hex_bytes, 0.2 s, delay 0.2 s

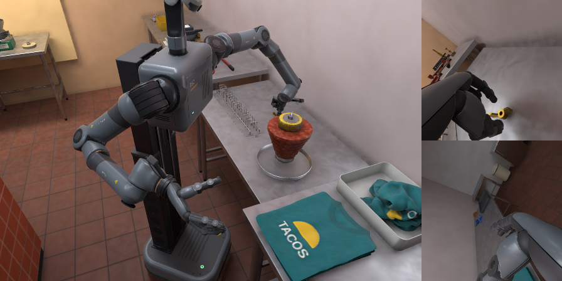R 6 575 490, 100 -8 1, 5 42 -91, 96, tips 17 -13 122, 29 106 123, 6 107 125, -18 107 121. L 379 937 1499, -13 99 10, 3 10 -99, 19, tips 17 -22 123, 26 -71 125, 6 -44 75, -13 -40 67. Base. Camera 1775, -1 61 79, 100 2 0

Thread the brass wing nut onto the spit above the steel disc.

8008008008008008000008008008008008008008008008008008008007FC80B873800800800CCF800800800800800800800800800800800800800800800
